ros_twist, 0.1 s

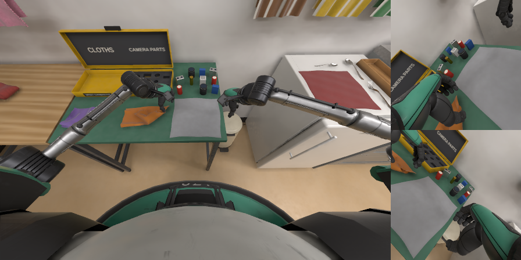R 454 -141 116, -1 0 -100, 97 24 -1, 47, tips 15 16 125, 21 78 125, 4 78 125, -12 79 121, -27 81 109. L 499 130 95, -1 1 -100, -92 40 1, 52, tips 15 -13 124, 21 -80 125, 4 -80 125, -13 -80 122, -28 -83 109. Base. Head 0 57. Camera 90 0 566, 50 0 -87, 0 -100 0

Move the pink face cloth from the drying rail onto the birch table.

right_twist: {linear: {x: 0.000, y: -0.010, z: -0.002}, angular: {x: 0.00, y: 0.00, z: 0.00}}
right_gripper: {position: 0.047}
right_thumb: {thumb_x: 0.000, thumb_y: 0.000, thumb_z: 0.000}
right_index: {index_x: 0.000, index_y: 0.000, index_z: 0.000}
right_middle: {middle_x: 0.000, middle_y: 0.000, middle_z: 0.000}
right_ring: {ring_x: 0.000, ring_y: 0.000, ring_z: 0.000}
right_little: {little_x: 0.000, little_y: 0.000, little_z: 0.000}
left_twist: {linear: {x: -0.003, y: -0.008, z: -0.001}, angular: {x: -0.01, y: -0.03, z: 0.46}}
left_gripper: {position: 0.052}
left_thumb: {thumb_x: 0.000, thumb_y: 0.000, thumb_z: 0.000}
left_index: {index_x: 0.000, index_y: 0.000, index_z: 0.000}
left_middle: {middle_x: 0.000, middle_y: 0.000, middle_z: 0.000}
left_ring: {ring_x: 0.000, ring_y: 0.000, ring_z: 0.000}
left_little: {little_x: 0.000, little_y: 0.000, little_z: 0.000}
cmd_vel: {linear: {x: 0.000, y: 0.000}, angular: {z: 0.00}}
head: {pan: 0.00, tilt: 0.00}
